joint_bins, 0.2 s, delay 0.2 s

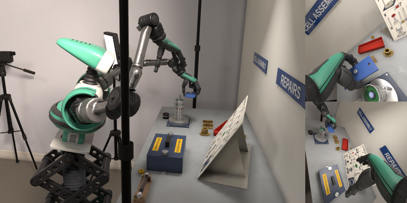R joints 126 51 -48 91 -84 115 -159, 434 -244 424, 0 -1 -100, 91 42 0, 96, tips 15 -12 123, 21 106 124, 4 106 125, -13 107 122, -28 104 102. L joints 131 50 -106 86 93 -60 23, 647 218 188, 4 -1 -100, -97 26 -4, 53, tips 15 -11 124, 24 -79 125, 7 -79 126, -10 -41 59, -22 -40 54. Torso joints 175. Base. Camera 253 -1455 629, 9 96 -28, 100 -9 1

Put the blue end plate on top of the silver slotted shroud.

128 128 128 128 128 128 128 255 128 128 128 128 128 128 128 128 128 128 128 128 128 128 128 128 128 128 129 128 128 128 101 128 128 128 128 128 128 128 128 128 128 128 128 128 128 128 128 128 128 128
